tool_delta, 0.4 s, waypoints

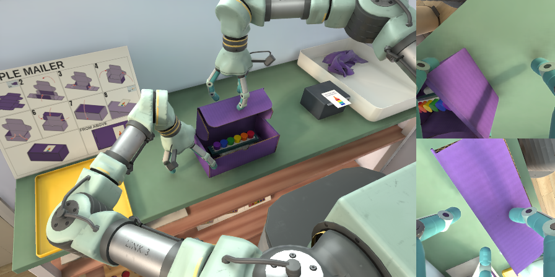R 69 471 610, 2 100 -4, -56 -2 -83, 72, tips 0 -46 146, 38 22 146, -37 21 146. L -42 615 511, 34 93 16, -84 37 -39, 132, tips 0 74 147, 64 -37 146, -64 -37 147. Base. Camera 665, 0 73 69, 100 0 0

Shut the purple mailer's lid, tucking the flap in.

R511506517505491500501t500503500i503501502m500500500 L500500500500500500485t500500500i462505502m541506502 B500500500
